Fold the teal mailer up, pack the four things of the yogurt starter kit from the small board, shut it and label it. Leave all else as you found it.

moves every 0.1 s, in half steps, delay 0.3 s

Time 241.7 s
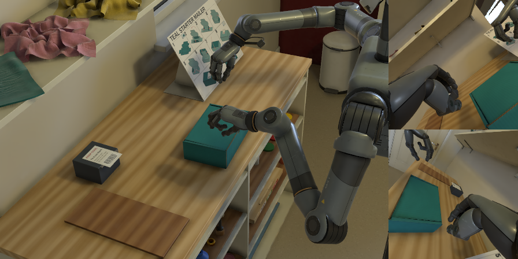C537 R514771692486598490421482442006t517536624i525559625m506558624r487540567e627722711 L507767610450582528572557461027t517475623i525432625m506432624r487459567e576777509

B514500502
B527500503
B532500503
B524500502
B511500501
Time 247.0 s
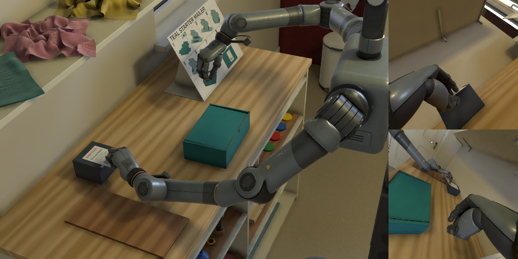C537 R501771695486598490421482441006t517536624i525559625m506558624r487540567e614722716 L419792605445556562537583458007t517465623i524442624m506443625r487460567e532762534

Lt500496500i500500499
Lt500499499i500503499m500502499
Lt501494498i500505499m500504499r500500498
L500500500t501490496i499509497m500506497r500500497
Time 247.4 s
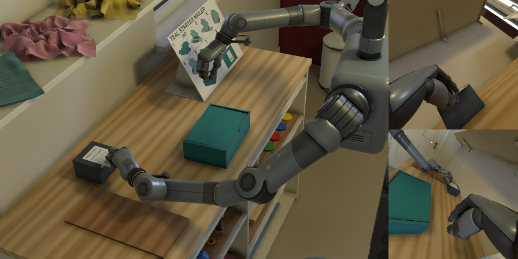C537 R501771695486598490421482441006t517536624i525559625m506558624r487540567e614722716 L419792605445556562537583459002t517461623i524444625m506442624r487460566e532762534

Lt501489496r500500497
Lt501488496m500505498r500500497
L505498497r500500497
L508494494r500500497
L518488491t502490496i499508497m500505498r500500497
L527480488i499509497r500500497
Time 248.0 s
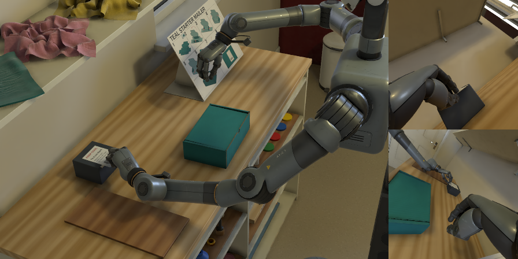C537 R501771695486598490421482441006t517536624i525559625m506558624r487540567e614722716 L420792605445555562537583459000t517461623i524445625m506443624r487460563e532762534

L542468480
L548460475t501493498i500506499r500499498
L551452472t501495499i500504499m500502499
L555442473t501494498m500502499r500499499
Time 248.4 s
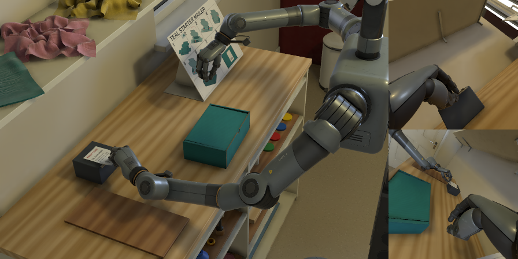C537 R501771695486598490421482441006t517536624i525559625m506558624r487540567e614722716 L425787603445556562537583458000t517459622i524447624m506445624r487460559e537764525

L559432473t501492497i500503498m500502499r500499499
L560428471t502492497i500503499m500503499r500499499
L552434475t502493497r500499499
L542444480t502492497i500505498
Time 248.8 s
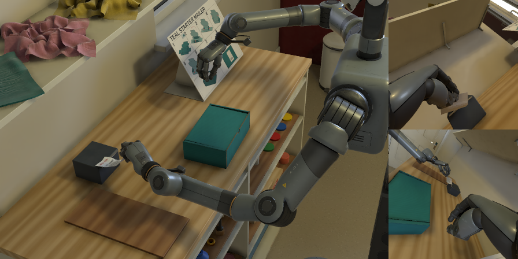C537 R501772695486598490421482441006t517536624i525559625m506558624r487540567e614722716 L435777597445556562537583458000t517457622i524449624m506446623r487459557e547765510

L522468490r500499500
Lt502494498i500504498
Lt502495499m500501500
hold
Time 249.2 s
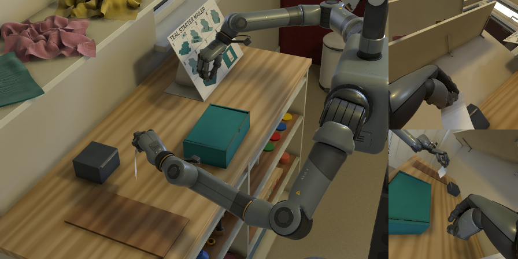C537 R501771695486598490421482441006t517536624i525559625m506558624r487540567e614722716 L446763592445556562537583458000t516457622i524448624m506447623r486457556e552762500

R501500498498500499500t500497500i500502500m500503500 L502498501t501499500i500502499m500499500
R500498487492502499500t500492500i501508500m500509500 L512496508i500503499
R497496478483506501500t500487500i501512500m500513500 L523496520r500501501
R494496473477506499500i501510500 L532494531r500501502
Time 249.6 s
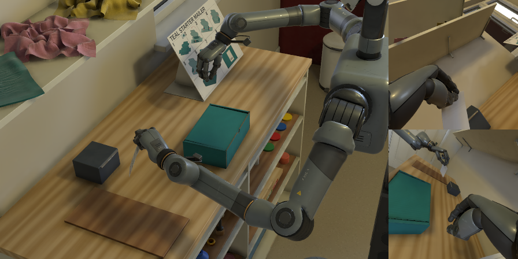C537 R501772695486598490421482441006t517535624i525559625m506558624r487540567e614722716 L446763592445556562537583458000t516457622i524447624m506447623r486457556e552762500

R493496468475506498500 L538492538
R494496467475508500500 L545492542
R495494465473508500500 L550490546
R493494462471508499500 L555488551
